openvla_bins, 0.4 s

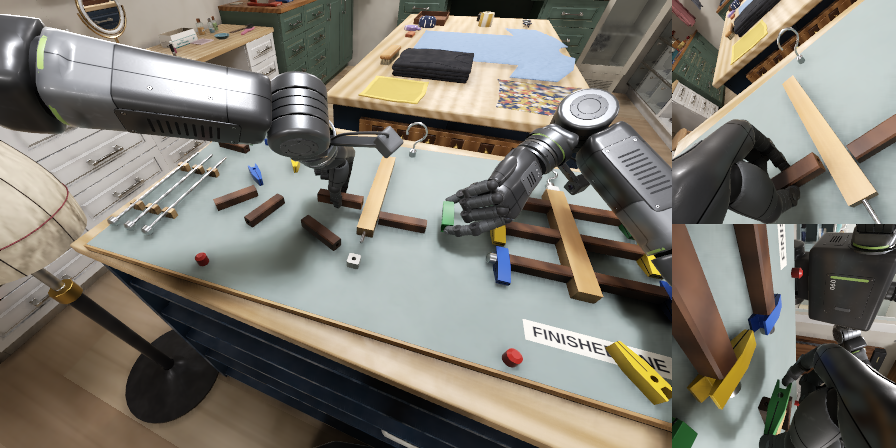R 201 -14 472, -72 29 63, -30 69 -65, 41, tips 14 6 124, 15 79 125, 6 45 63, -11 43 56, -22 42 51. L 8 -52 512, 2 69 72, -29 69 -66, 7, tips 15 -32 124, 16 -61 125, 6 -45 63, -10 -43 55, -22 -42 51. Base. Camera 389, -2 -69 -72

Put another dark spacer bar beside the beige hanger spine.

127 128 128 128 128 128 68 128 128 128 128 128 128 128 128 128 128 128 128 128 128 128 127 131 130 128 128 128 0 128 128 128 128 128 128 128 128 128 128 128 128 128 128 128 128 128 128
